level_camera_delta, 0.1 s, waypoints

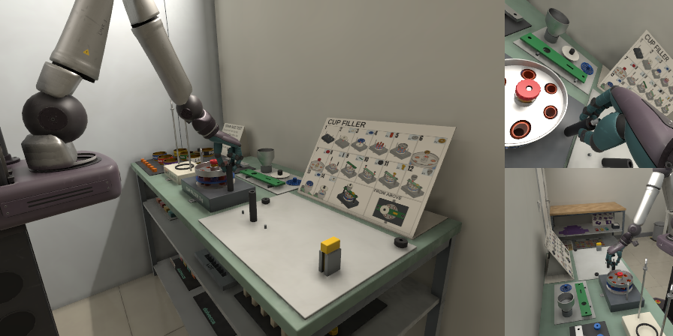R -89 249 886, 3 100 -1, 86 -2 51, 13, tips 15 30 124, 24 56 126, 6 59 126, -10 43 56, -22 42 51. Base. Camera 382, -1 28 96, 100 5 0

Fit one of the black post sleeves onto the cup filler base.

R500500500500500500488t501508498i499495498m500495498r500500500l500500500 B500500500
